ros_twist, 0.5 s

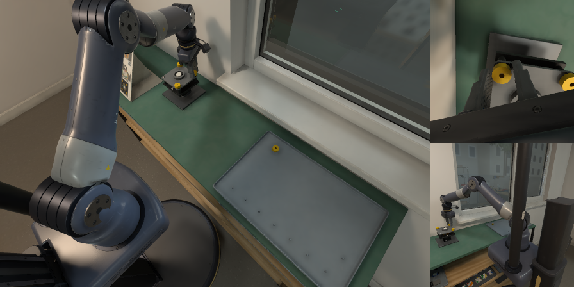R 611 279 124, 0 -1 -100, -89 -45 0, 30. Base. Camera 208 -304 691, 32 40 -86, 70 -71 -7

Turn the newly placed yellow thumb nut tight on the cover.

twist: {linear: {x: 0.000, y: 0.003, z: 0.001}, angular: {x: 0.00, y: 0.00, z: 2.20}}
gripper: {position: 0.030}
cmd_vel: {linear: {x: 0.000, y: 0.000}, angular: {z: 0.000}}
